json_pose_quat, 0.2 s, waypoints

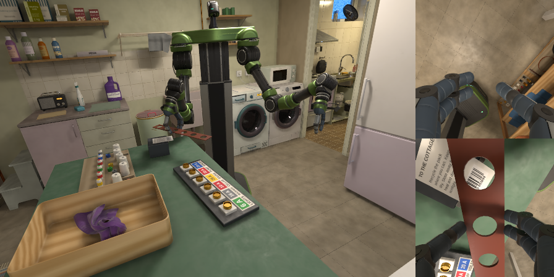R 487 -272 137, 1 7 -100, -76 64 3, 49, tips 0 -33 145, 12 33 147, -12 33 147. L 598 471 114, 0 0 -100, 77 -63 0, 30, tips 0 24 145, 12 -23 147, -12 -23 147. Base. Camera 1622 -94 529, -93 0 -38, 3 100 -7
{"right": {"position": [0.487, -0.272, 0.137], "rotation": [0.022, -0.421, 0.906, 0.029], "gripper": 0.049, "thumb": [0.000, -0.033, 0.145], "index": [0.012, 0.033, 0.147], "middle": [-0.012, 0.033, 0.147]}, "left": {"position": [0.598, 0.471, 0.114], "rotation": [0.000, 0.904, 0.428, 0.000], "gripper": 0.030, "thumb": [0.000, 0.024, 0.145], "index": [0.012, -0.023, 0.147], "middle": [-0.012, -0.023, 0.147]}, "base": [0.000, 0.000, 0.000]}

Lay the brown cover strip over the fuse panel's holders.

{"right": {"position": [0.487, -0.272, 0.136], "gripper": 0.034, "thumb": [0.000, -0.020, 0.143], "index": [0.012, 0.021, 0.145], "middle": [-0.012, 0.021, 0.145]}, "left": {"position": [0.599, 0.471, 0.114], "thumb": [0.000, 0.024, 0.146]}, "base": [0.037, 0.041, -0.086]}
